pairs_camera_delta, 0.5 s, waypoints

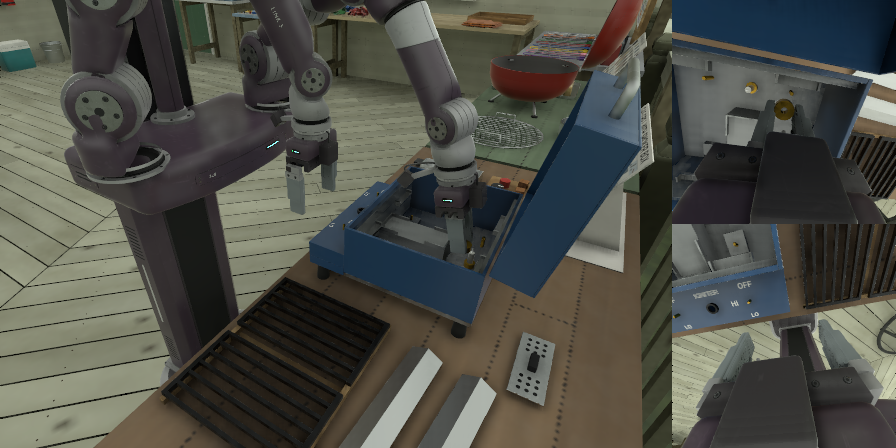R -43 -57 771, 0 83 56, -53 48 -70, 94. L 232 32 735, 22 87 44, -53 48 -70, 27. Base. Camera 594, 0 -83 -56

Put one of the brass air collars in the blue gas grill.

R: position x=+0 y=+0 z=+0 | L: position x=+2 y=+49 z=+9 rotation rx=-0.6 ry=-0.1 rz=+0.0 grip=-10 | base forward=+0 left=+0 turn_left=+0.0
